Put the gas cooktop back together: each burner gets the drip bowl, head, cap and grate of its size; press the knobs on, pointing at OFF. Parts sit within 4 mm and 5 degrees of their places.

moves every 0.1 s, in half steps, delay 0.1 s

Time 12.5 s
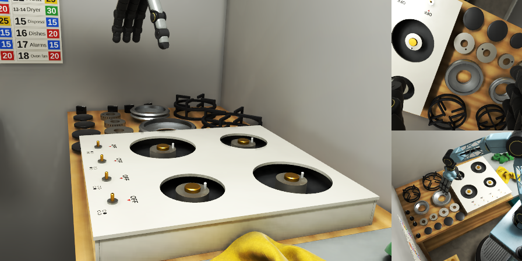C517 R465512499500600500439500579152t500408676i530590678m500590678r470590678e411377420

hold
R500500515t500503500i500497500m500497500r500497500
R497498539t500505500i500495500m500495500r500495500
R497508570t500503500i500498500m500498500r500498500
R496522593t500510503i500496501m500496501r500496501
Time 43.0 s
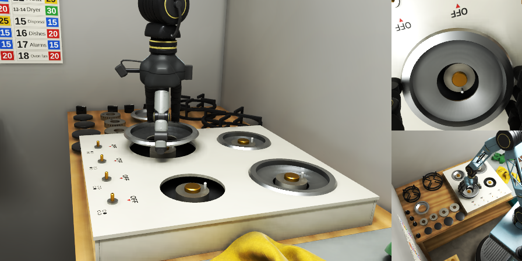C517 R481562458500600502495498600152t500404674i530593677m500597674r470592677e438391421

R506528508
R503522503499500502500t500509504i500497501m500492504r500497502
Rt500503501i500499500m500497501r500499500
Rt500499500i500501500m500500499r500501500
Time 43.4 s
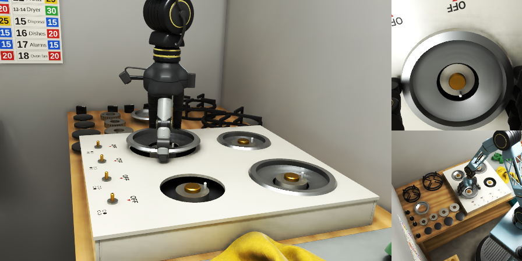C517 R482567459498600501495499600152t500404674i530593677m500597674r470593677e442394424

R500498500t500499500i500501500m500501500
Rt500499499i500501499m500502499r500501500
Rt500498498i500504497m500503498r500503498
Rt500494496i500507496m500506496r500507496
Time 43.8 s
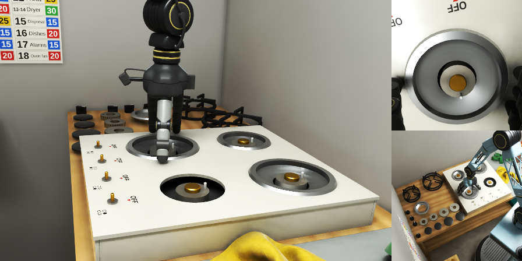C517 R482567459498600501495499600152t500403674i530594677m500599674r470594676e442394424

Ri500507496m500506496r500507495
Rt500495497m500503498r500505497
hold
Rm500498501
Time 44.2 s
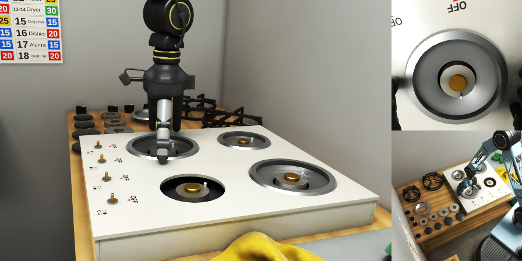C517 R482567459498600501495498600152t500398670i530601672m500604670r470601672e442394423

R500492500
R500484500m500498502
R500474500
R498472499
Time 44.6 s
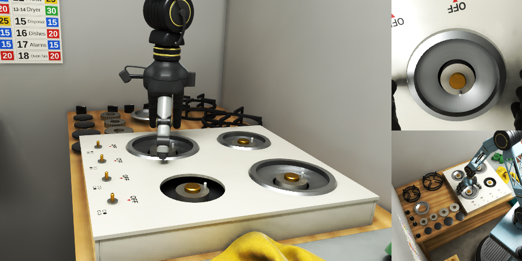C517 R482564459498600501495498600152t500397669i530601672m500602672r470602672e440393422

R500480500m500499500
hold
hold
hold
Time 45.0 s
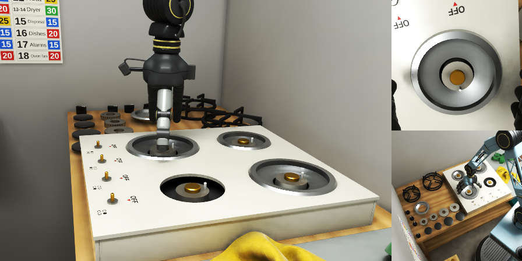C517 R482561459498600501495498600152t500397669i530601672m500601672r470602672e439391421

R495492526t500502501i500496502m500498501r500497502
R490484555t500505504i500492505m500495504r500494504
R485486589t500509505i500489505m500492505r500491505
R482492607t500511506i500488504m500489505r500489505e480512563
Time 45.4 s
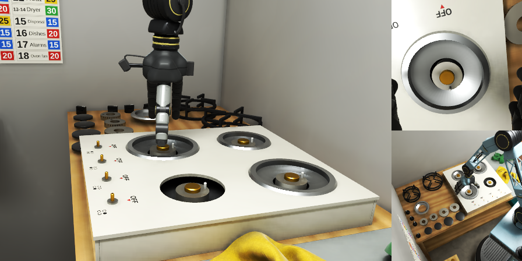C517 R480559469498600501495498600152t500400672i530594676m500597675r470596675e436391426

R481498617t500508504i500494502m500488503r500491503
R480500621t500506502i500498501m500496502r500496502
R480504619501500498500t500503500i500497500m500498500r500497500
R481506617t500501500m500498500r500497500
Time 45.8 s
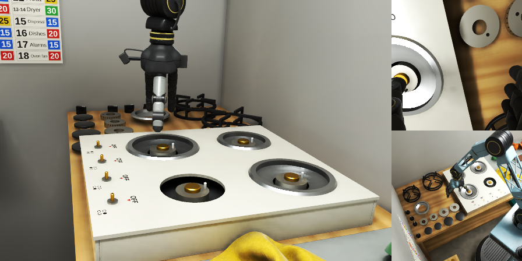C517 R476559493499600501495499600152t500409676i530587678m500588678r470588678e433396440

R480508619t500501500r500497500
R480508619t500502500m500499500r500501500
R480510619t500504502i500498501m500499501r500499501
R479512617t500501500i500500501m500499500r500499500
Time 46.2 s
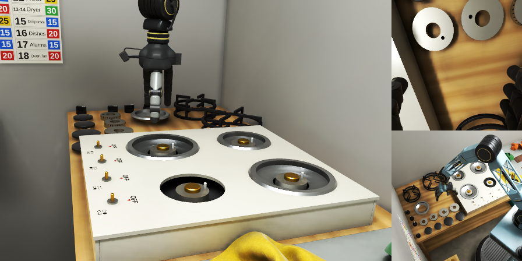C517 R472561517499600501495499600151t500411676i530585678m500585678r470586678e431404454

R481512617t500502500i500499500r500499500
R481514617t500506502i500497501m500497501r500498501
R481516617t500511503i500494501m500495501r500495501
R479520617t500499499i500502500m500501500r500500499
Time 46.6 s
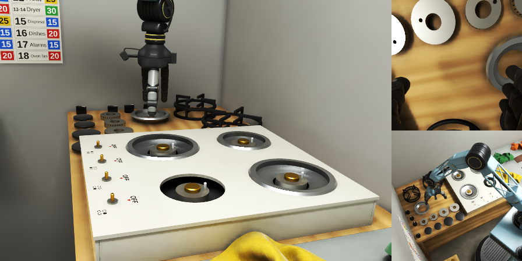C517 R467564542499600501495499600142t500417678i530582679m500582679r470583679e429414467

R481522617m500503499r500502499
R483526612i500504499
R485528596
R488528571
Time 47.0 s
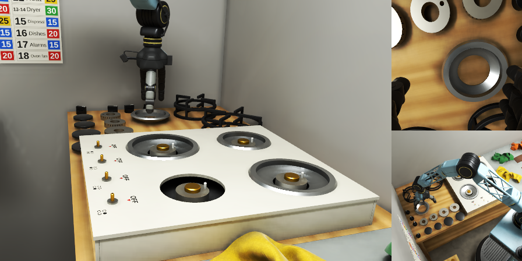C517 R464569564499600500495500600148t500413676i530585678m500585678r470585678e427428480

R493516540
R499506512502500499500
hold
hold
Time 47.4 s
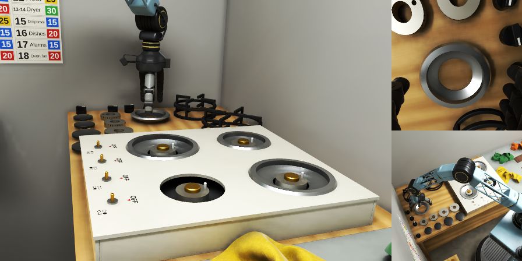C517 R463572569500600501495499600148t500413676i530585678m500585678r470585678e426432483

R501518498
R501538496
R504546495
R503540497t500502500i500499500m500498500r500499500
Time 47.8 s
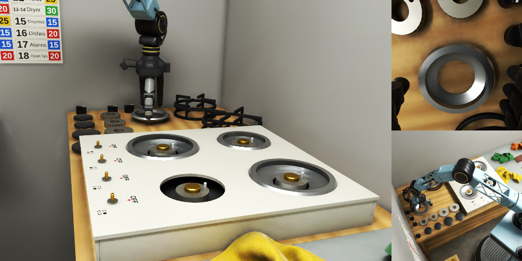C517 R463578569499600501495499600148t500413676i530585678m500585678r470585678e427436485

R501524498501500498500t500506500i500495500m500495500r500495500
R500512500t500509500i500492500m500492500r500492500
Rt500510500i500490500m500491500r500490500
Rt500508500i500490500m500490500r500490500
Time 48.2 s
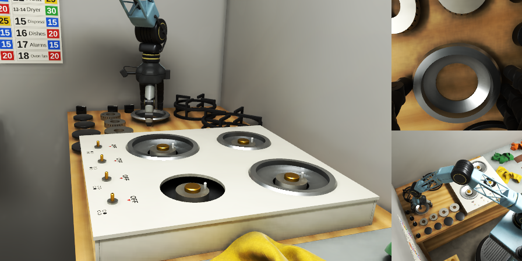C517 R463581569500600501495499600132t500421676i530576678m500577678r470576678e427438486

R500500500t500498500i500490500m500501500r500490500
Rt500499501i500501500m500498501r500501500
Rt500505503i500502501m500495502r500502501
Rt500512503i500499501m500493501r500499501
